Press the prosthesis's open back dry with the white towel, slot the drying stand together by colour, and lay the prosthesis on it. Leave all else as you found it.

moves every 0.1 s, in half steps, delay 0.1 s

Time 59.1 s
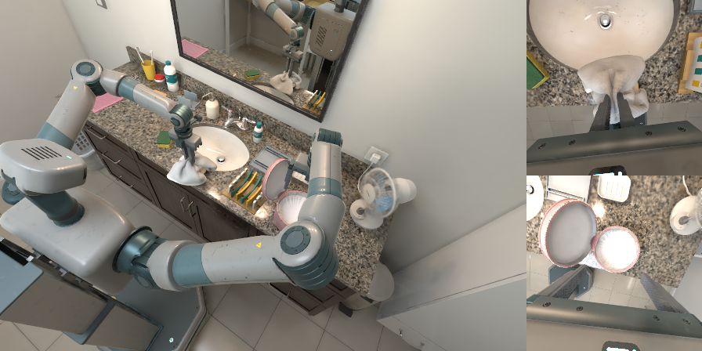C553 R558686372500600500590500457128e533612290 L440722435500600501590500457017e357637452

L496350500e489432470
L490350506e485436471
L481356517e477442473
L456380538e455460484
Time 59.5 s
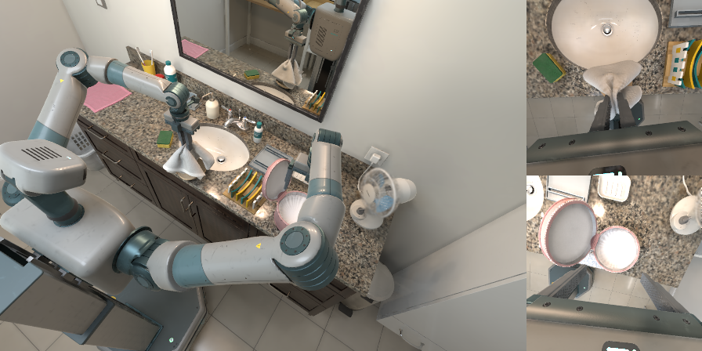C553 R558686372500600500590500457128e533612290 L439699436500600501590500457017e354625447

L431412563e434480495
L408450584
L396480597
L392498601
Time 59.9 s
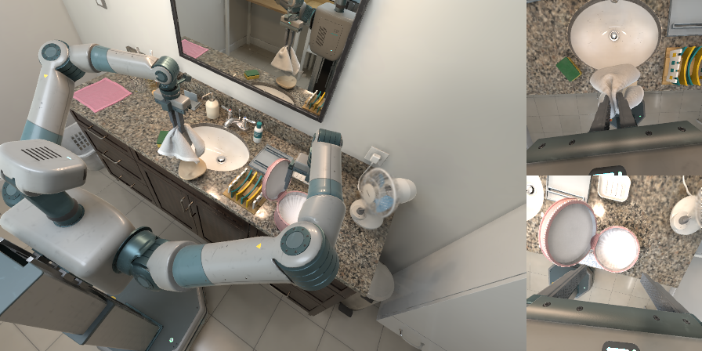C553 R558686372500600500590500457128e533612290 L429685446500600500590500457017e341624448

L394506599e412532512
L410506582
L431504563
L458502536
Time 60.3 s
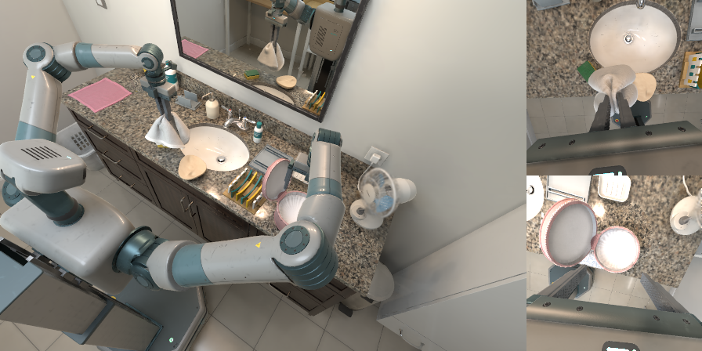C553 R557686372500600500590500457128e533612290 L412686462500600500590500457017e328629449

L477500517
hold
hold
hold
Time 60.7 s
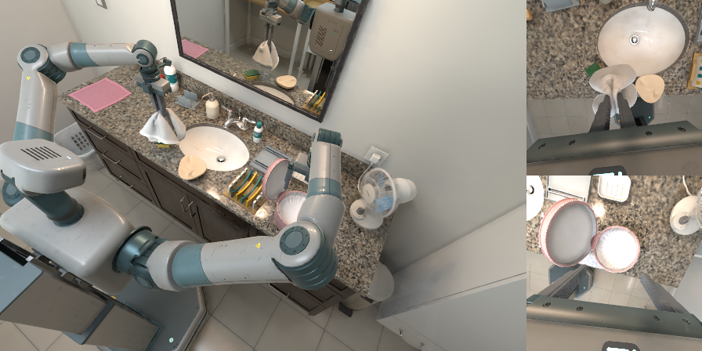C553 R558686372500600500590500457128e533612290 L410686465500600500590500457017e326629449

hold
hold
hold
hold
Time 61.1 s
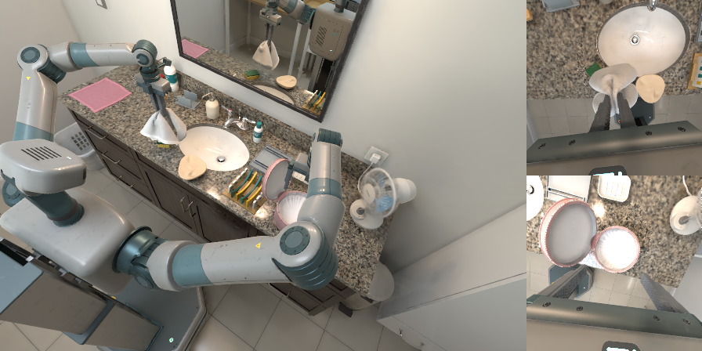C553 R558686372500600500590500457128e533612290 L410686465500600500590500457017e326629449

hold
hold
hold
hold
